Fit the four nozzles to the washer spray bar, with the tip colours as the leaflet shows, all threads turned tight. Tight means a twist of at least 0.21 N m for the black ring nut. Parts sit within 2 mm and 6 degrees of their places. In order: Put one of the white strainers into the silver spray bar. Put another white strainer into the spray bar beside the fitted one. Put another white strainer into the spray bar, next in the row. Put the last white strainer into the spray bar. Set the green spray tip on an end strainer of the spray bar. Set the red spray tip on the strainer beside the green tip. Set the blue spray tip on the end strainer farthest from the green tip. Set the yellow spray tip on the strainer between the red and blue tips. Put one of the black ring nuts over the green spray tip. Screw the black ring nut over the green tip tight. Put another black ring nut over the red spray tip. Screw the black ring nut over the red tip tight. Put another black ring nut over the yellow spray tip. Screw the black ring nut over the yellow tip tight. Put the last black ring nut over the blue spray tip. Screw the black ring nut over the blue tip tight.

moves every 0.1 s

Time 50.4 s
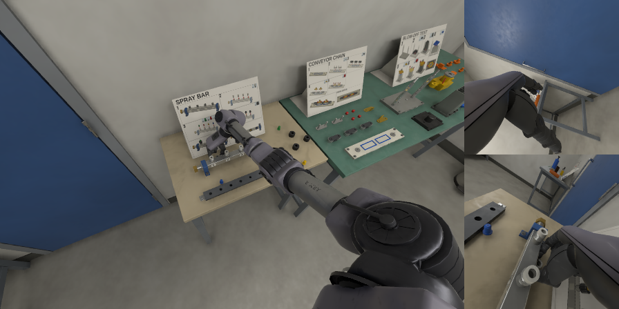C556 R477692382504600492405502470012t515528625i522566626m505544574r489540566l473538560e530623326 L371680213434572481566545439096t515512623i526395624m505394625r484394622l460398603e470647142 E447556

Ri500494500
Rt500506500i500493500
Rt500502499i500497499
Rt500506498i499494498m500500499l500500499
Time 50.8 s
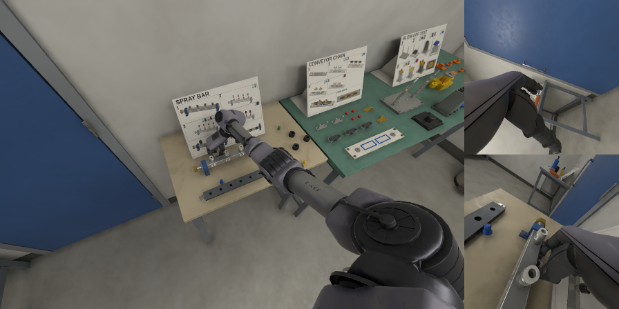C556 R477692382504600492405502470005t515532625i522561627m505544574r489540566l473538560e530623326 L371680213434572481566545439096t515512623i526395624m505394625r484394622l460398603e470647142 E447556

Rt501510497i499490496m500500497r500500497l500500497
Rt502513496i499488495
Rm500500497r500500497
R500499501m500500497r500500497l500500498
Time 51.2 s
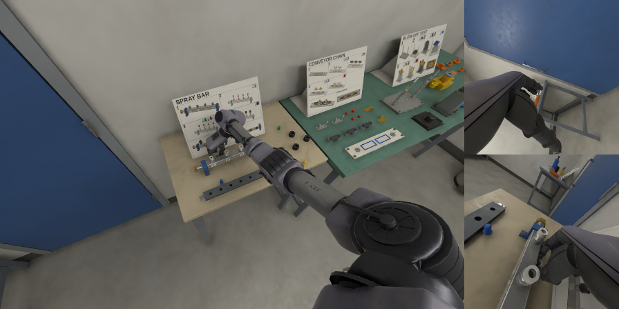C556 R477692382504600492405502470003t514533624i522559625m505544571r489540563l473538557e530623326 L371680213434572481566545439096t515512623i526395624m505394625r484394622l460398603e470647142 E447556

R499498502m500500497l500500498
R498497503i499488496m500500497r500500497l500500498
R498496503m500500497r500501497l500500498
R499493502
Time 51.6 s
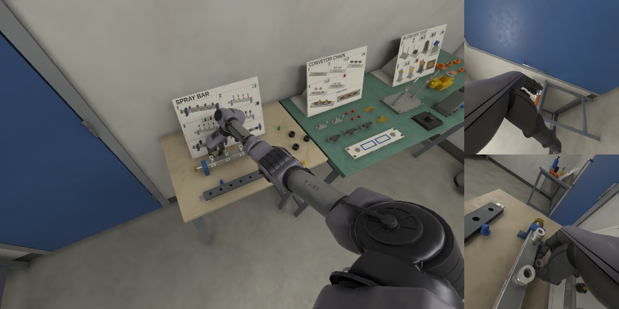C556 R476691383504600492405502470003t514533624i522560625m505544567r489541559l473538555e529622327 L371680213434572481566545439096t515512623i526395624m505394625r484394622l460398603e470647142 E447556

R500488501m500500497r500501497l500501498
R500483500
R500479500m500500497r500501498l500501498
R500480501
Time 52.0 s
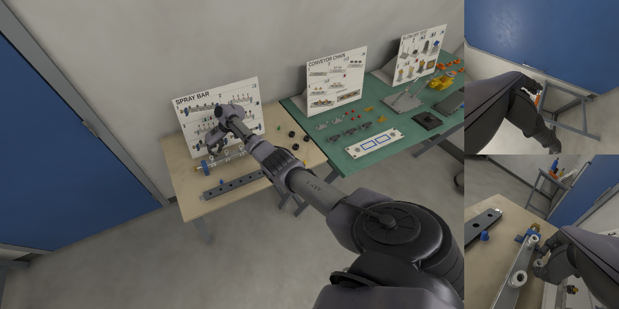C556 R476685383504600493405502470003t514534624i522560626m505544565r488542557l473539553e532623326 L371680213434573482566545439096t515512623i526395624m505394625r484394622l460398603e470647142 E447556

R501482501500502500500
R506475502500513500500t504512497m500501499r500501500l500501499
R512469503500526500500
R524470504499537500500
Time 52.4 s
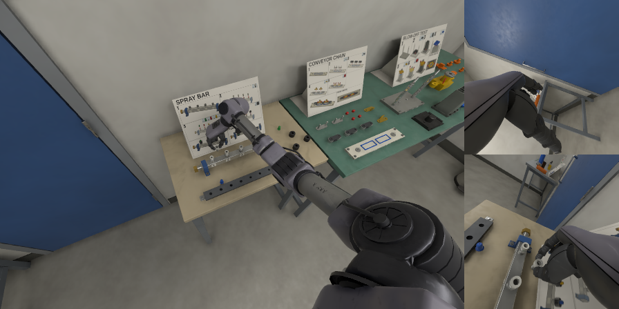C555 R488671380503600492401502490004t515533624i522560626m505545563r488543556l472540551e552626320 L379678210434573482565545439096t515512623i526395624m505394625r484394622l460398603e478645138 E447556

R533476506499542500500
R539486507500544501500
R542494508500544501500
R543500508500544501500
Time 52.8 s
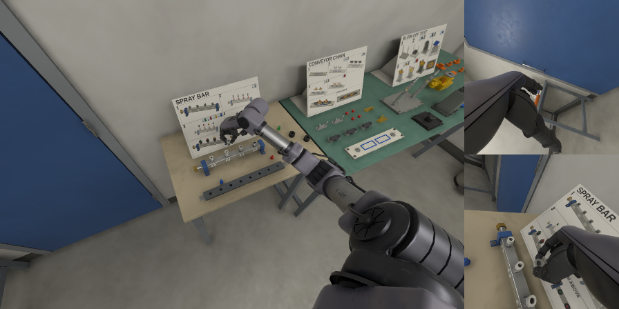C556 R494666387498600492414502551004t515533625i522560626m505545563r488543556l472540551e571630321 L371680213434573482566545439096t515512623i526395624m505394625r484394622l460398603e470647142 E447556

R543502509500544501500
R543504509500544500500
R545504510500545500500
R543505509500544500500
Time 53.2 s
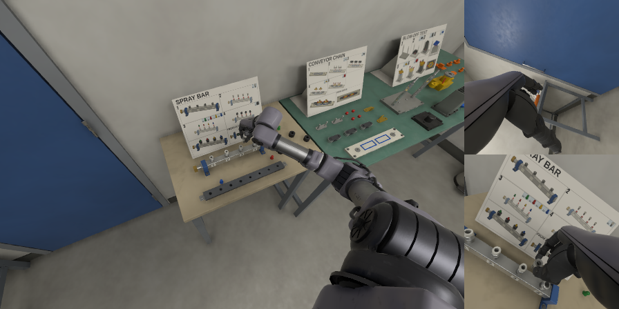C556 R513667391492600495463502593004t515533625i522560626m505545563r488543556l472540551e588627317 L371680213434573482566545439096t515512623i526395624m505394625r484394622l460398603e470647142 E447556

R541506509500542500500
R535507507501535499500
R531507506500528499500
R521506504500515499500
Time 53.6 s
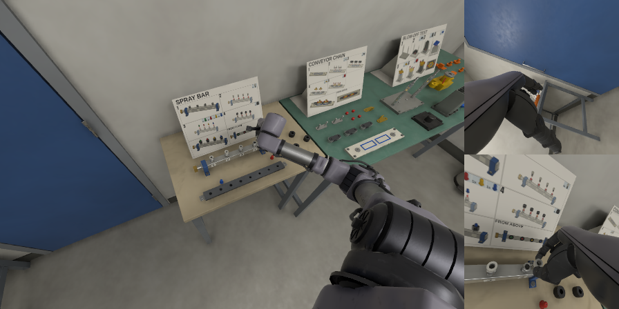C556 R528670394490600499514502599004t515533625i522560626m505545563r488543556l472540551e592626315 L371680213434572482566545439096t515512623i526395624m505394625r484394622l460398603e470647142 E447556

R513504503500505499500
R507502502
R504501501
hold
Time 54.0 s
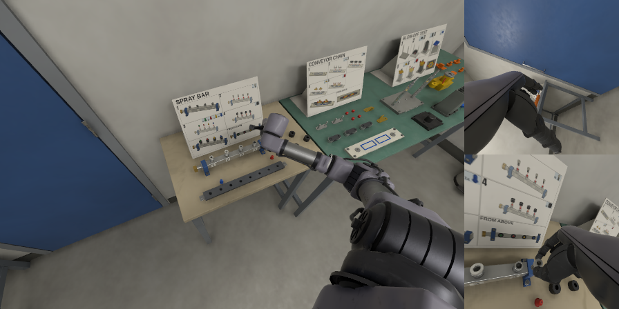C556 R532671395491600500519502598004t515533625i522560626m505545563r488543556l472540551e594624315 L371680213434572482566545439096t515512623i526395624m505394625r484394622l460398603e470647142 E447556

hold
hold
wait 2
R494500500
R488500500501500499500
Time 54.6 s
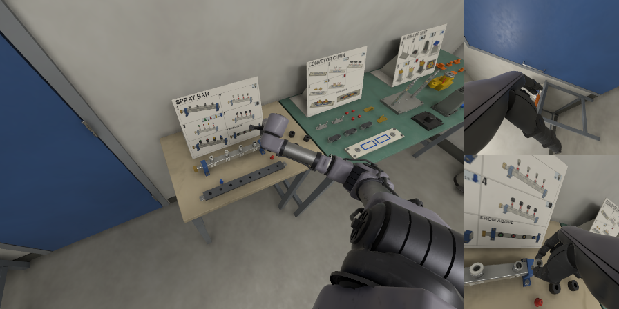C556 R532671395491600500519502598004t515533625i522560626m505545563r488543556l472540551e593625315 L371680213434572481566545439096t515512623i526395624m505394625r484394622l460398603e470647142 E447556

R483501499
R483503499501500499500
R488504499501500500500
R493505500
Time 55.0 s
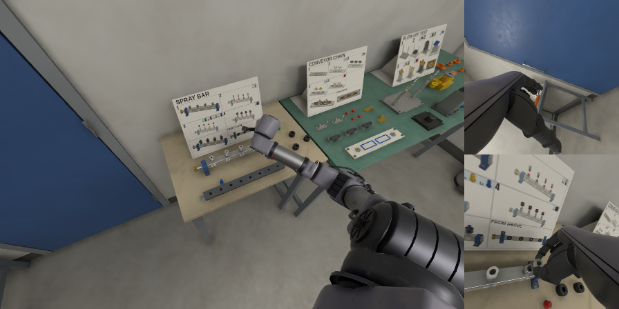C556 R525672395492600501519500598004t515533625i522560626m505545563r488543556l472540551e583633312 L371680213434572481566545439096t515512623i526395624m505394625r484394622l460398603e470647142 E447556

R498507500
R500509500
R500509500
R500509500
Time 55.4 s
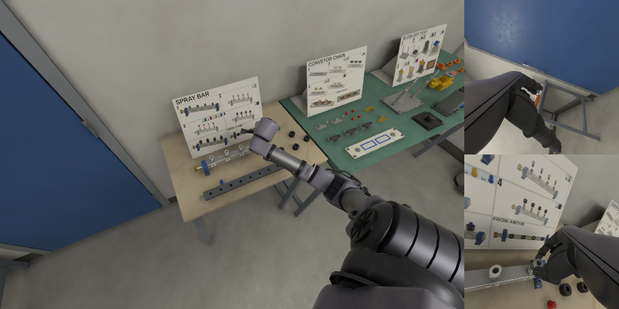C556 R524675395492600501519500598004t515533625i522560626m505545563r488543556l472540551e581635311 L371680213434572481566545439096t515512623i526395624m505394625r484394622l460398603e470647142 E447556

R500509500
R500509500
R500507500
R500505500
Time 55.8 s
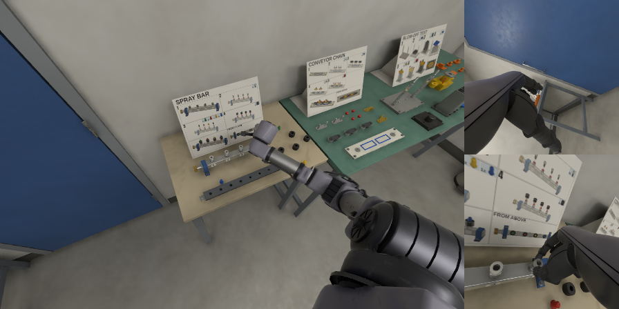C556 R524679395492600501519500598004t515533625i522560626m505545563r488543556l472540551e580636309 L371680213434572481566545439096t515512623i526395624m505394625r484394622l460398603e470647142 E447556

hold
R500501500
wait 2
Rt501506498i500494498
Rt500499500i500499500
Ri500501500
hold
Rt501500500i500501500
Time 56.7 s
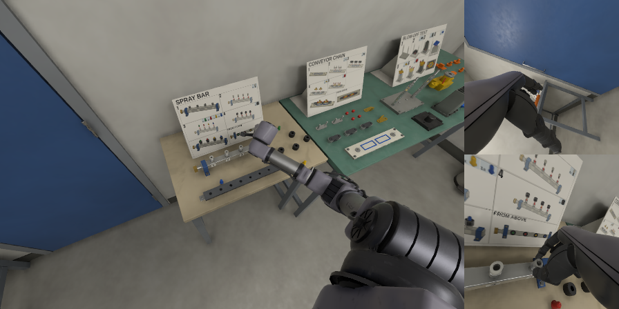C556 R524679395492600501519500598006t515531625i522561626m505545563r488543556l472540551e580637309 L371680213434572481566545439096t515512623i526395624m505394625r484394622l460398603e470647142 E447556

Rt500499500i500501500
Rt500495500i500505500m500500501
Rt500494500i500506500m500499505r500498504l500499504
Rt500496500i500504500m500498507r500497506
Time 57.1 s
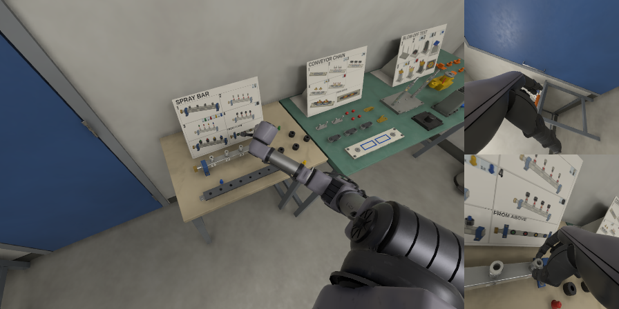C556 R524680395492600501519500598012t515528625i522565626m505544564r488543557l472540552e580637309 L371680213434572481566545439096t515512623i526395624m505394625r484394622l460398603e470647142 E447556

Rt500499500i500501500m500498508r500497507l500499504
Ri500499500m500500506r500499506l500499504
Rt500501500m500501504r500500504l500499504
Rm500501503
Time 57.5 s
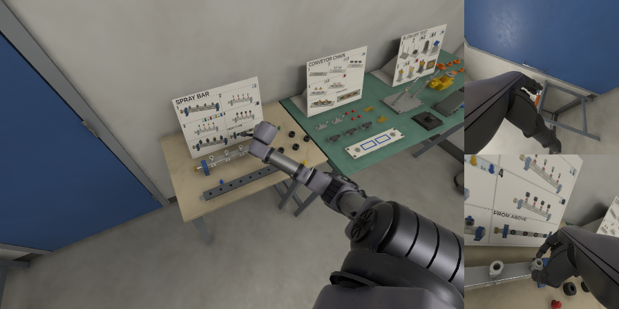C556 R524680395492600501519500598013t515527625i522566626m505543572r489540565l473538557e580637309 L371680213434572481566545439096t515512623i526395624m505394625r484394622l460398603e470647142 E447556

Rr500500501l500499502
hold
R500496500t500499500i500501500
R501490501
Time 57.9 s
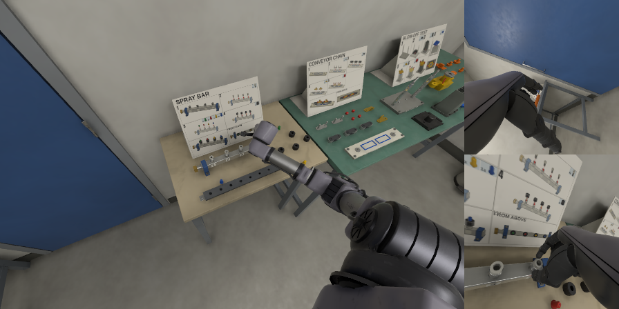C556 R524678395492600501519500598013t515527625i522566626m505544574r489540566l473537559e580636309 L371680213434572481566545439096t515512623i526395624m505394625r484394622l460398603e470647142 E447556

R506486505501505502500
R515486513503513505500
R523491519506521508500
R528499523507526511500
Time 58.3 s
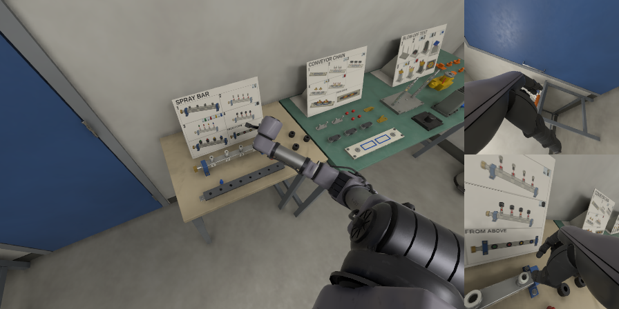C555 R540672397484598510541497591014t515526625i522567626m505544574r489540566l473537559e593630308 L379678210434573482565545439096t515512623i526395624m505394625r484394622l460398603e478645138 E447556

R530506524508529512500
R530510524508530512500
R528511524508530512500
R528511524508531513500
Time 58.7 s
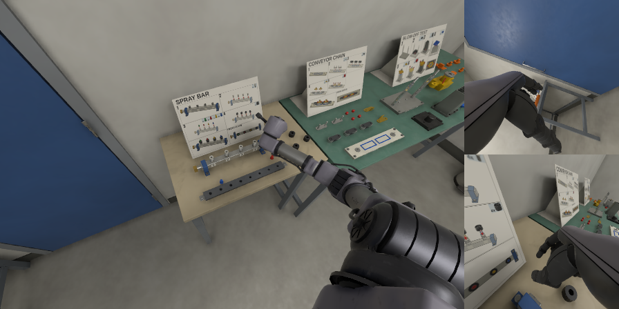C556 R543678412475592530576500565014t515526625i522567626m505544574r489540566l473537559e585631314 L371680213434572482566545439096t515512623i526395624m505394625r484394622l460398603e470647142 E447556

R528512524508531513500
R526512523508530512500
R523511521507527510500
R520509518506523509500
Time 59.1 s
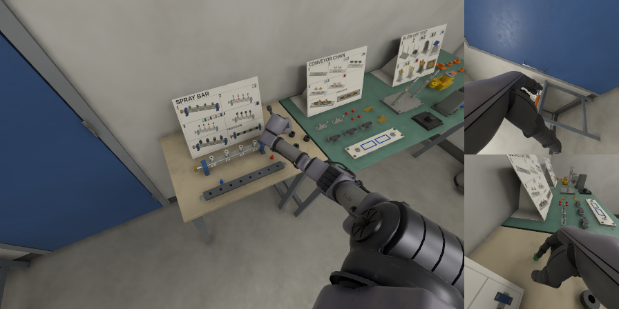C556 R553682422476584548594508532014t515526625i522567626m505544574r489540566l473537559e577632317 L371680213434572481566545439096t515512623i526395624m505394625r484394622l460398603e470647142 E447556

R514506512505516506500
R509504507503511504500
R504502504501506502500
R502501502
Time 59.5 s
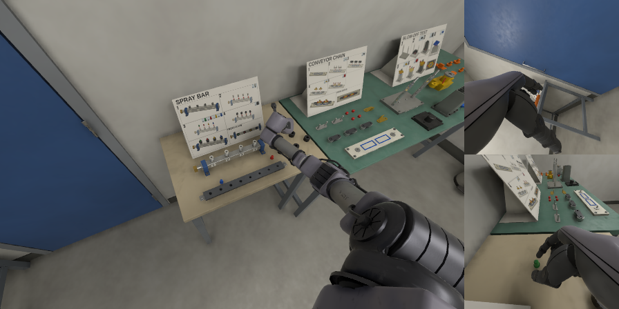C556 R558683426479580556598514515014t515526625i522567626m505544574r489540566l473537559e572631319 L371680213434572481566545439096t515512623i526395624m505394625r484394622l460398603e470647142 E447556

hold
R500501500501500500500
hold
R500500500
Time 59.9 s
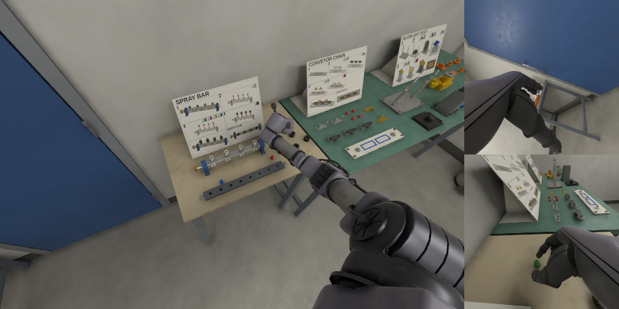C556 R558684426479580556598514515014t515526625i522567626m505544574r489540566l473537559e572632319 L371680213434572481566545439096t515512623i526395624m505394625r484394622l460398603e470647142 E447556

hold
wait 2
R502503502
R504507504
R507512507
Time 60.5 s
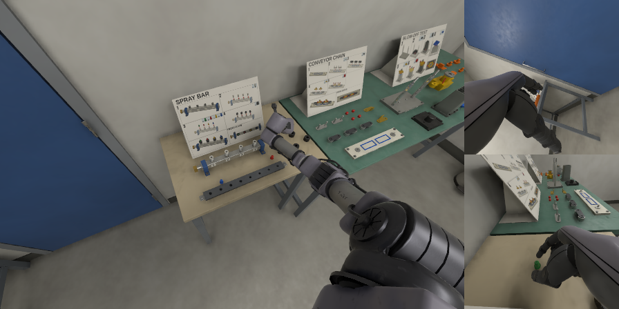C556 R559685427479580556598514515014t515526625i522567626m505544574r489540566l473537559e571632320 L371680213434572481566545439096t515512623i526395624m505394625r484394622l460398603e470647142 E447556

R508516508
R507517507499500500500
R504516504
R503511502
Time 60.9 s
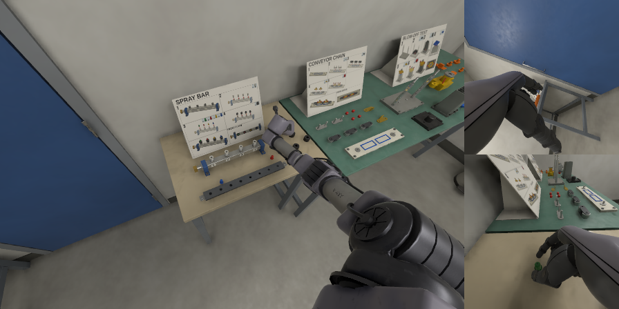C556 R562692430479580556598515516014t515526625i522567626m505544574r489540566l473537559e564631322 L371680213434572481566545439096t515512623i526395624m505394625r484394622l460398603e470647142 E447556

R502507501
R501503501
hold
hold
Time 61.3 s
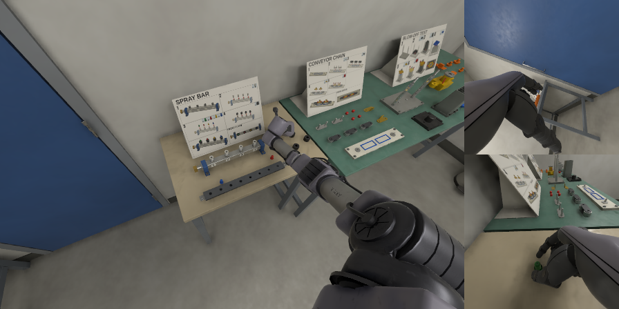C556 R562694430479580556598514515014t515526625i522567626m505544574r489540566l473537559e563631322 L371680213434572481566545439096t515512623i526395624m505394625r484394622l460398603e470647142 E447556

hold
Rt500505500i500496500
Rt500506500i499494500
Rt500506500
Rt500506500i499494500
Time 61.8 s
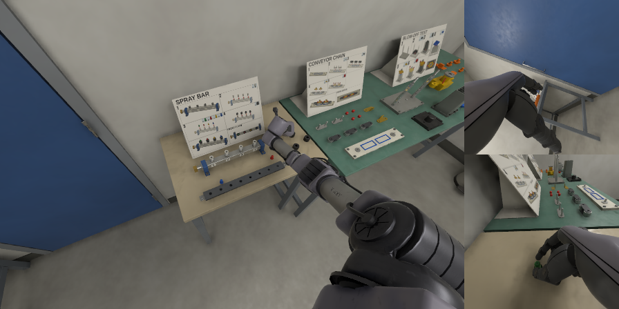C556 R562694430479580556598514515005t515532625i522561626m505544574r489540566l473537559e563631322 L371680213434572481566545439096t515512623i526395624m505394625r484394622l460398603e470647142 E447556

Rt500505500i499494500
Rt500505500i499494500
Rt500502499i500497499
Rt501506498i500494498m500500499
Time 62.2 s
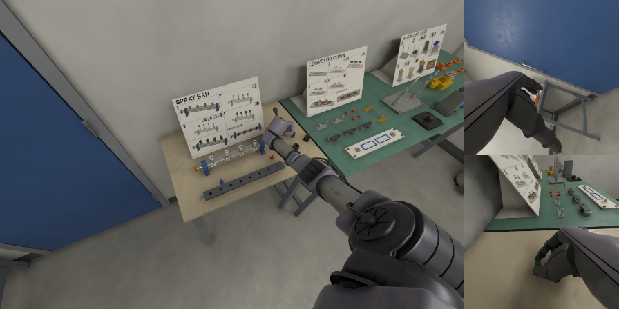C556 R562694430479580556598514515002t515534625i521558626m505544574r489540566l473537559e563631322 L371680213434572481566545439096t515512623i526395624m505394625r484394622l460398603e470647142 E447556

Rt501511496i499490496m500500497r500500497l500500498
Rt502513496i499488495
R499496500m500500497r500500497l500500497
R499490500i499488495m500500497r500500497
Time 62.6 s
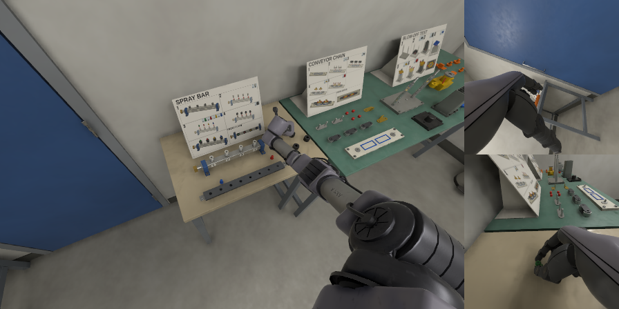C556 R562693430479580556598514515000t514536624i521557625m505544571r489540562l473537557e563631322 L371680213434572481566545439096t515512623i526395624m505394625r484394622l460398603e470647142 E447556

R499479499500499500500t503511497i499490497m500500497l500500498
R496465497501495500500t503507498i500494498m500500497r500500497l500500498
R489458491500492500500m500500497l500500498
R480458484500489500500i499492497m500500497r500501498l500501498
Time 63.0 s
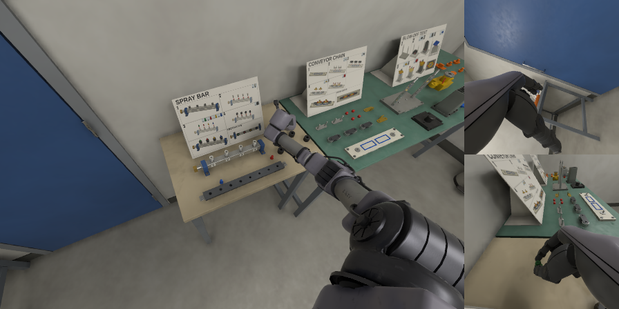C556 R558678427475580555596514523000t515536624i521557626m505544567r489540559l473537554e575629320 L371680213434573482566545439096t515512623i526395624m505394625r484394622l460398603e470647142 E447556

R470467477500488500500t502509498i499491497m500500497
R462479471499488500500t502510497i499490496r500501498l500501498
R457490468499488500500t502511497i499489496m500501498r500501498
R455496467499488501500t503512496i499487495m500501498l500501498
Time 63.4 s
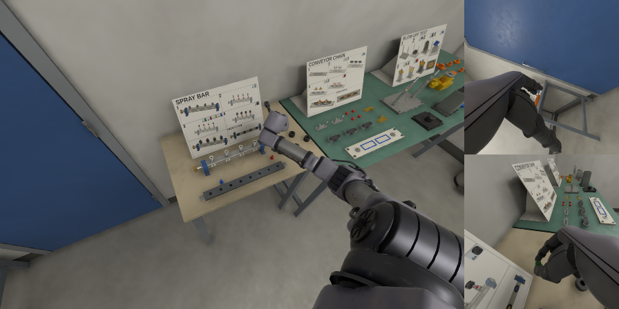C556 R542670415466580549591514539000t514536624i521557626m505544564r488542557l473538552e584629316 L371680213434572481566545439096t515512623i526395624m505394625r484394622l460398603e470647142 E447556

R455498466500487501500r500501499
R456498468500488500500r500501499l500501499
R455498467500488500500l500501499
R454498467500488500500
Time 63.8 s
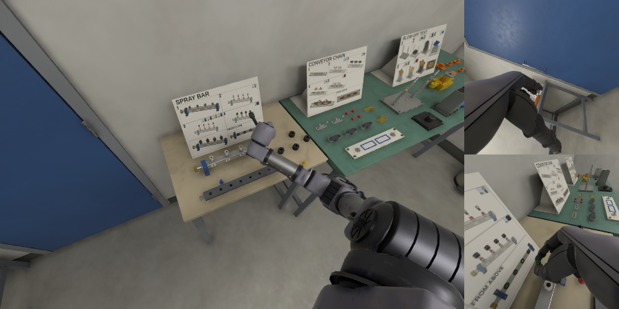C556 R523669400458580543583514555000t514536624i521557626m505545563r488543556l472540551e579638308 L371680213434572481566545439096t515512623i526395624m505394625r484394622l460398603e470647142 E447556

R456499467500488500500
R456499467499488501500t503510497i499490496
R455499467499488501500t503509498i499491497
R455498468500488500500t503508498i499492497
